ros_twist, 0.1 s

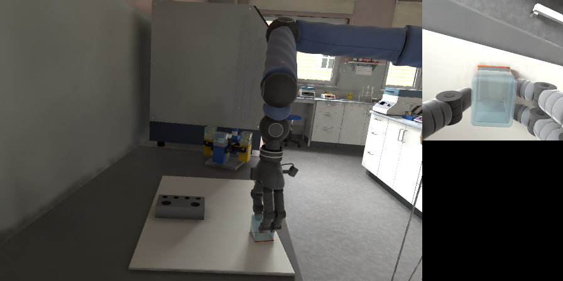R 726 37 63, 0 1 -100, -17 98 1, 40, tips 0 -32 176, 15 31 177, -15 31 178. Base. Camera 934 781 463, -6 -97 -24, -100 5 7

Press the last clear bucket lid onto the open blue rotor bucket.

twist: {linear: {x: 0.001, y: -0.001, z: 0.116}, angular: {x: 0.00, y: 0.00, z: 0.00}}
gripper: {position: 0.026}
thumb: {thumb_x: 0.000, thumb_y: 0.000, thumb_z: 0.000}
index: {index_x: 0.000, index_y: 0.000, index_z: 0.000}
middle: {middle_x: 0.000, middle_y: 0.000, middle_z: 0.000}
cmd_vel: {linear: {x: 0.000, y: 0.000}, angular: {z: 0.00}}
